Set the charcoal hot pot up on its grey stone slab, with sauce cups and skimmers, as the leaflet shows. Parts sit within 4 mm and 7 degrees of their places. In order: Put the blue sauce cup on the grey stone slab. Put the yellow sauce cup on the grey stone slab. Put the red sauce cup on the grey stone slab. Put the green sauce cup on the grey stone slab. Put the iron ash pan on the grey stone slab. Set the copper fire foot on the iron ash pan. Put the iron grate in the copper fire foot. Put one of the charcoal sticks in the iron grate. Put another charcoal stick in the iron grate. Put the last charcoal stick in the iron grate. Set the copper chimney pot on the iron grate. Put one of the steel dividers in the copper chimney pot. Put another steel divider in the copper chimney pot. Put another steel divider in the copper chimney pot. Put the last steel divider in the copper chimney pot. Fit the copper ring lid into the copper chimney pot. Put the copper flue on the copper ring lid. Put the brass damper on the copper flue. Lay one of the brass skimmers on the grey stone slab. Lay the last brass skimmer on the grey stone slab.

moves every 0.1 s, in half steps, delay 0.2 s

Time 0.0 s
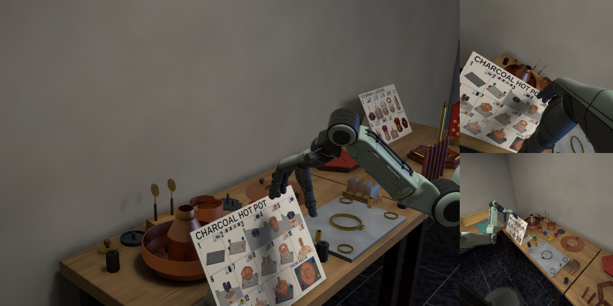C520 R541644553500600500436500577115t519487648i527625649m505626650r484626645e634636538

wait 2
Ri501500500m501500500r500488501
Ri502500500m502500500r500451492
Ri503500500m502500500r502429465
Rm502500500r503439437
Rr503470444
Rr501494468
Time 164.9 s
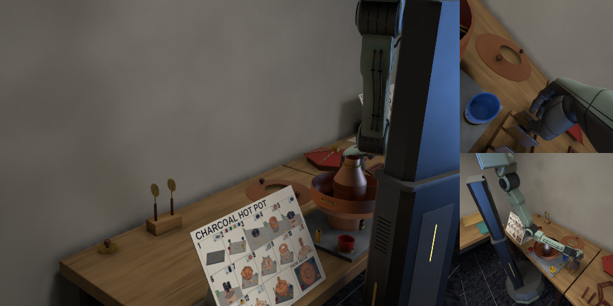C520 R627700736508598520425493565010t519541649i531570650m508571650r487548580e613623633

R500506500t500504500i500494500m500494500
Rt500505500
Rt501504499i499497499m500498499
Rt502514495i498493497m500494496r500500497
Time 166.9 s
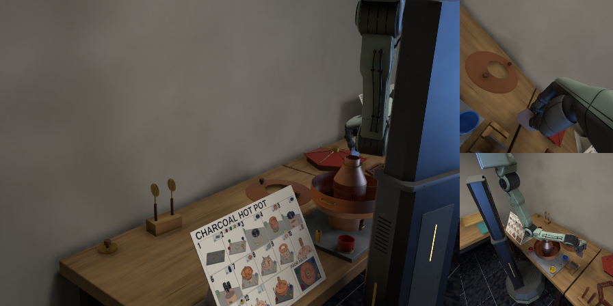C520 R627663735508597521425492565000t520547648i531562650m509563650r486551568e613624631

hold
hold
B499500501
B491500509
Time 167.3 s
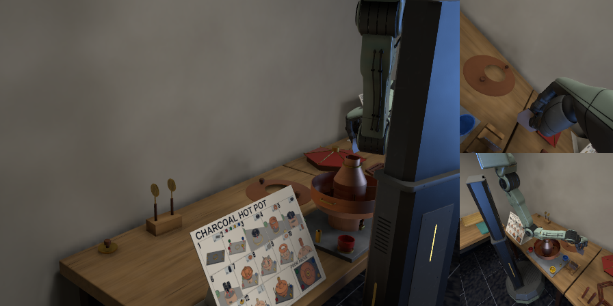C520 R627658736508598521425492565000t520547648i531562650m509563650r486552568e613624632

B478500523
R500496494 B466499536
B459498544
B458498543
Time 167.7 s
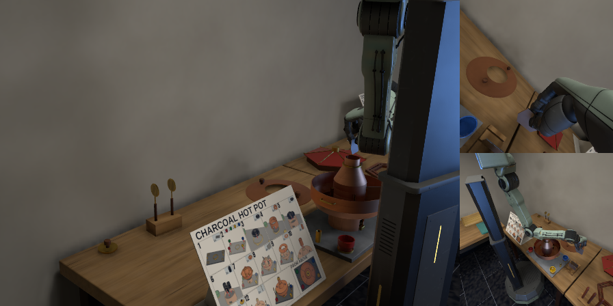C520 R623659732507598521422492562000t520547648i531562650m509563650r486552568e615624625

B465499534
B478500521
R497504508 B490500507
R496504508 B488500497
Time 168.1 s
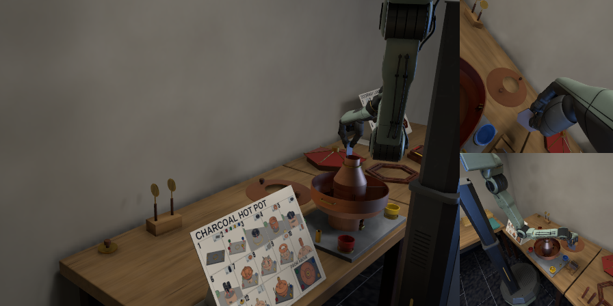C520 R616657717504597522415492552000t520547648i531562650m509563650r486552568e619624613

B475500490
B463500486
B457501483
B460501484
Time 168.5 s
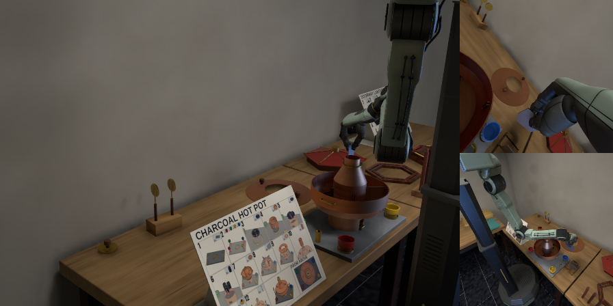C520 R622659714505598521416493553000t520547648i531562650m509563650r486552568e627624606

B469500489
B483500495
hold
hold
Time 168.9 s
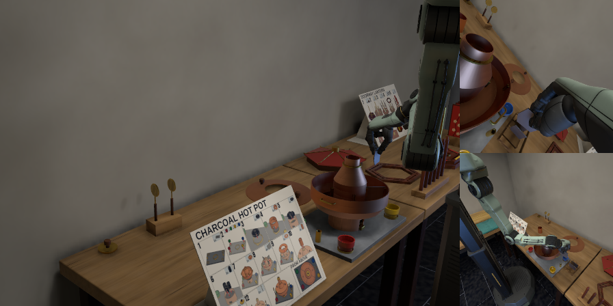C520 R640658700505597522418491556000t520547648i531562650m509563650r486552568e638624596

hold
hold
hold
hold
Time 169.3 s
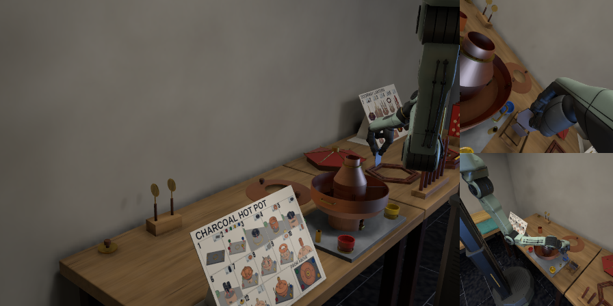C520 R640658700505598521418492557000t520547648i531562650m509563650r486552568e638624596

Rt504525489
hold
hold
R497496497
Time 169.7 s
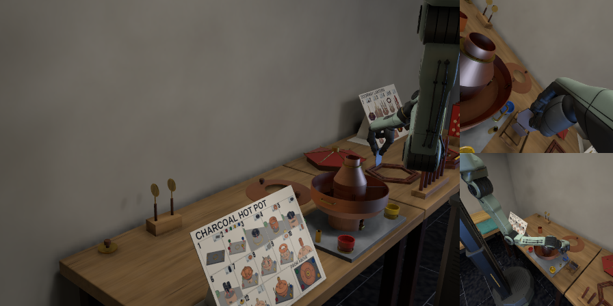C520 R640658700505598521418492557000t520547648i531562650m509563650r486552568e638624596

R479490495500506500500
R458484493500514500500
R435482490500522500500
R417482485500526500500
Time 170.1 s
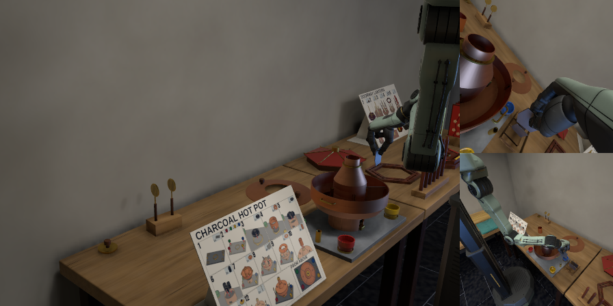C520 R635656700506598521421492561000t520547648i531562650m509563650r486552568e635625593

R403482479500528500500
R396482474500532500500
R399482466501532501500
R404480456503532500500
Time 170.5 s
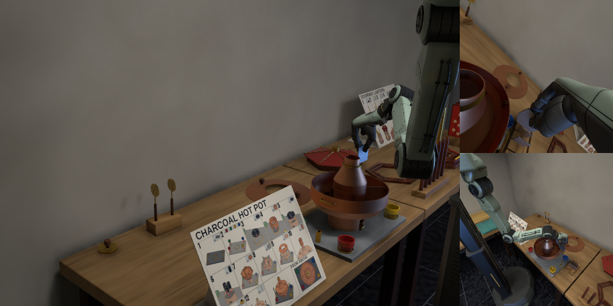C520 R618653696510598519434493575000t520547648i531562650m509563650r486552568e627628584

R415480445501532501500
R424482434500530500500
R433486429500530500500
R440490425500530503500
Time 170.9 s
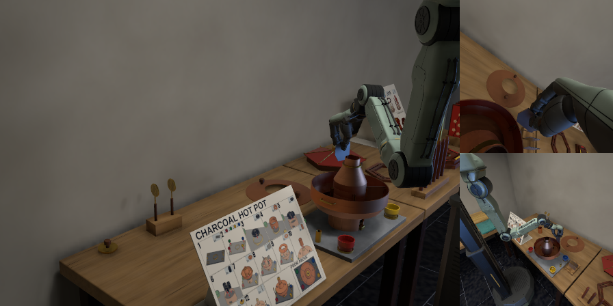C520 R598649686515597517455492589000t520547648i531562650m509563650r486552568e623629573

R446504425499528501500
R451524431499528501500
R461544446499526501500
R477558467499524501500
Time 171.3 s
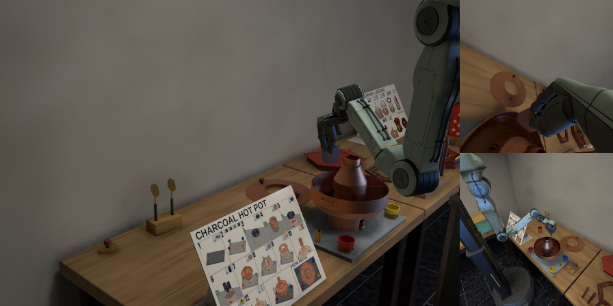C520 R585648670518597513475491597000t520547648i531562650m509563650r486552568e625630564

R489558486499518501500
R496548496497510500500
R499534499
R499514499500500500500
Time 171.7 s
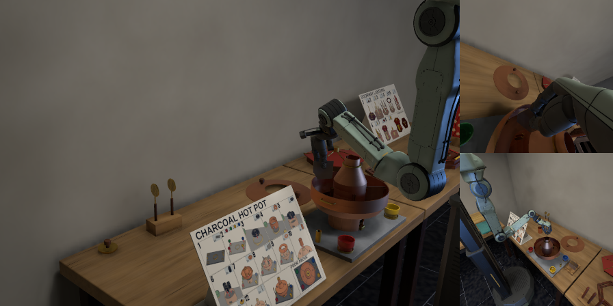C520 R580660663519598510491492599000t520547648i531562650m509563650r486552568e626630562

hold
R500498500
hold
hold
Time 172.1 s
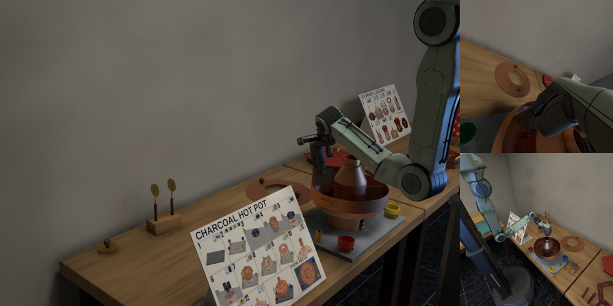C520 R580663663520598510492492599000t520547648i531562650m509563650r486552568e627630562

R500500500
R503504500503504500500
R506506500504506502500
R506508500503504500500
R503510500
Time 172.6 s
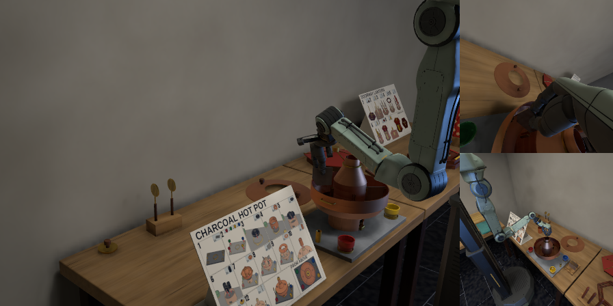C520 R580664663519598510494491599000t520547648i531562650m509563650r486552568e627630561

R501510499
R501510499
R501510501
R501510501
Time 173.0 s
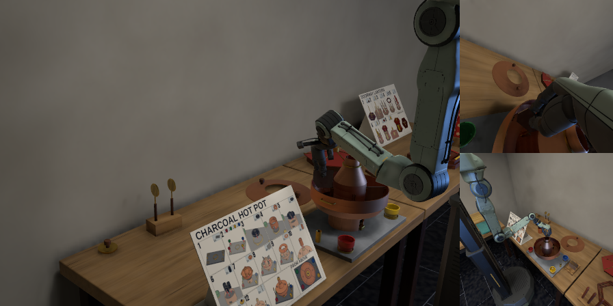C520 R581666663520597511495490599000t520547648i531562650m509563650r486552568e628630560

R501510499
R501512499
R500510500
R500510500
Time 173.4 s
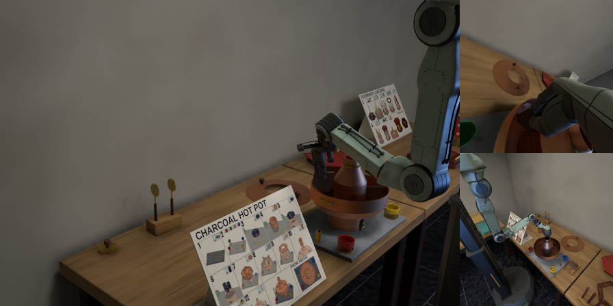C520 R581669663520597511495490599000t520547648i531562650m509563650r486552568e628630560

R500510500
R501512499
R501512499t505525490
R501510499
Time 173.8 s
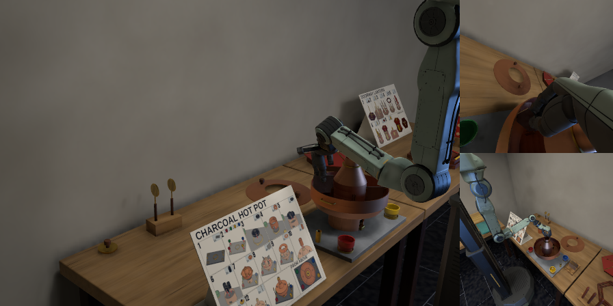C520 R581671663520597511495490599000t520547648i531562650m509563650r486552568e628630559

R500510500
R500510500
R500510500
R501510499
